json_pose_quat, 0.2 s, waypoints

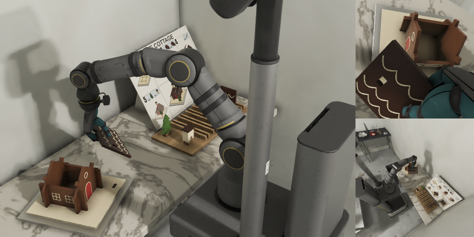R 493 93 173, -27 -58 -77, 30 71 -64, 4, tips 13 35 104, 17 52 107, 4 52 107. Base. Camera -401 836 946, 54 -66 -53, -79 -62 -3
{"arm": {"position": [0.493, 0.093, 0.173], "rotation": [0.080, -0.191, -0.921, 0.330], "gripper": 0.004, "thumb": [0.013, 0.035, 0.104], "index": [0.017, 0.052, 0.107], "middle": [0.004, 0.052, 0.107]}, "base": [0.000, 0.000, 0.000]}

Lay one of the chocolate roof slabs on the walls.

{"arm": {"position": [0.515, 0.130, 0.163], "rotation": [0.016, -0.012, -0.923, 0.384], "gripper": 0.000, "thumb": [0.013, 0.042, 0.102], "index": [0.017, 0.047, 0.106], "middle": [0.004, 0.049, 0.106]}}
